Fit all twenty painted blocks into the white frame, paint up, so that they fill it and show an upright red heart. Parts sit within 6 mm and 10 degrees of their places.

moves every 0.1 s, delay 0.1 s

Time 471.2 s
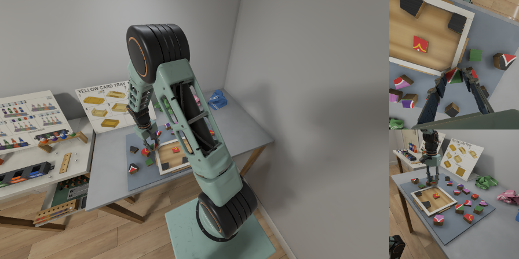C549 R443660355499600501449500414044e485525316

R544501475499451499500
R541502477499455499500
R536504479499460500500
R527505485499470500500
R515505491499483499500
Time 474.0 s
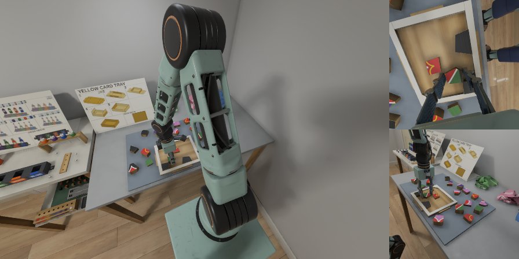C549 R468668341499600500539501408054e501520318

R500492500
R497487499
R492483498500499500500
R481485497500497500492
R467492495500495500500
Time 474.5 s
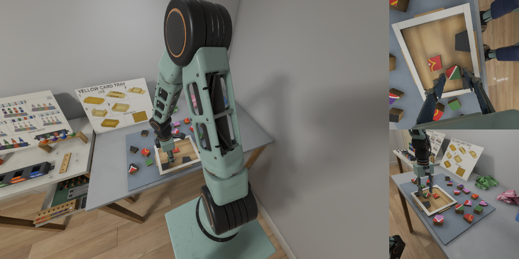C549 R467662341499600501539501408054e503517315

R457498493500493499500
R453501492500492499500
R455503492500493500500
R460505493500494501500
R471507495500495501500
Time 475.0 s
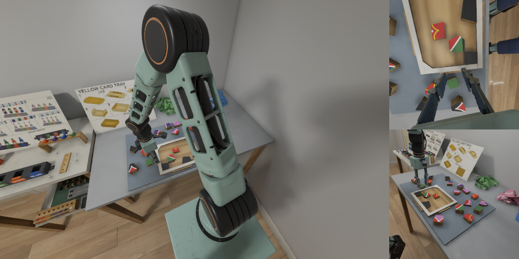C549 R445661337500600501550500414046e492521316

R484508497
R493507499
R498505500
R500504500
hold
